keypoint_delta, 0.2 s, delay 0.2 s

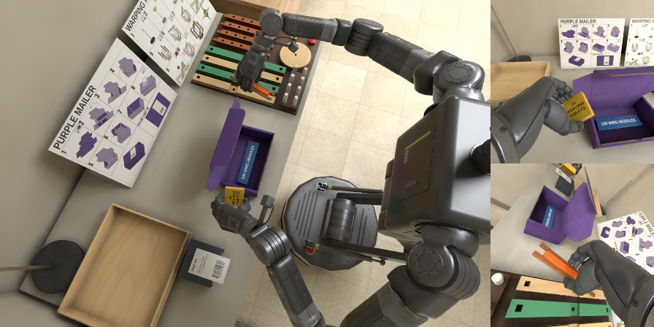R 28 871 591, -2 100 -2, -57 -3 -82, 29, tips 15 24 124, 21 68 125, 4 68 125, -12 64 121, -27 65 110. L -37 824 160, 2 80 60, 99 4 -10, 53, tips 13 -10 124, 20 -78 125, 4 -78 125, -12 -78 122, -28 -74 109. Base. Camera 999, 0 95 31, 100 0 0

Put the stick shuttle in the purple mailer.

R531498487496500483502500517t500520494i500490497m500493497r500499500l500500500 L532503580483533435513534443t500476496i501513498m500507499r500504499l500500500 B500500500
